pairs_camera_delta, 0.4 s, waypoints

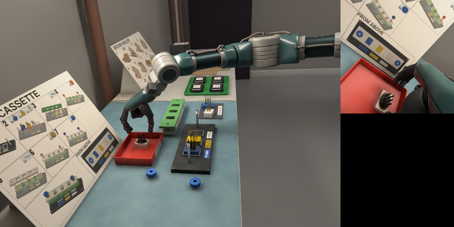R -100 50 886, 9 90 42, -98 0 22, 55, tips 15 11 125, 24 81 125, 6 82 125, -10 39 65, -21 40 58. Base. Camera 1325, -9 -90 -42

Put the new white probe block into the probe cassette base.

position x=+48 y=-40 z=+26 rotation rx=-1.8 ry=-14.0 rz=-6.6 grip=+1 thumb thumb_x=+0 thumb_y=-1 thumb_z=+0 index index_x=+0 index_y=+0 index_z=+0 ring ring_x=+0 ring_y=+1 ring_z=+0 little little_x=+0 little_y=-1 little_z=+1 | base forward=+0 left=+0 turn_left=+0.0
